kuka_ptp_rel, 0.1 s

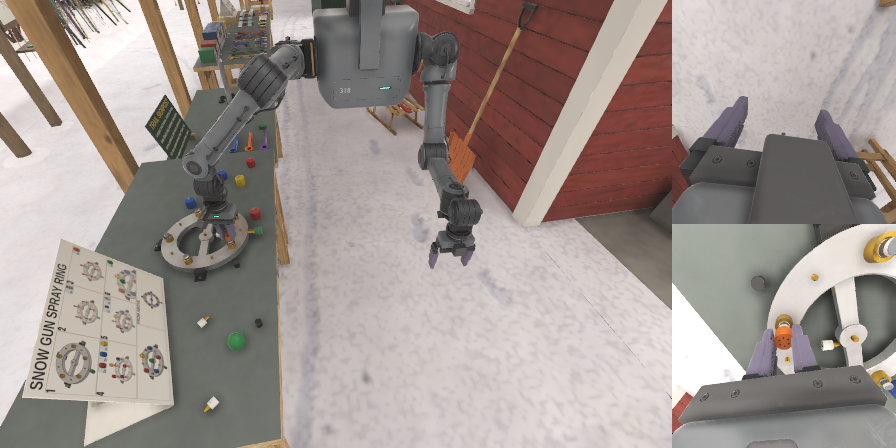R joints 102 5 133 100 45 4 -5, 383 -502 86, 0 0 -100, -13 -99 0, 23. L joints 20 -1 -5 82 4 -102 2, 542 206 48, 0 0 -100, 0 -100 0, 94. Torso joints 529. Base. Camera 1157 -175 832, -73 4 -69, 8 100 -3

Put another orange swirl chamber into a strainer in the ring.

R: PTP_REL {A1 -0.28, A2 0.07, A3 0.15, A4 -0.25, A5 -0.09, A6 -0.12, A7 0.13}
R: GRIP(19.6)
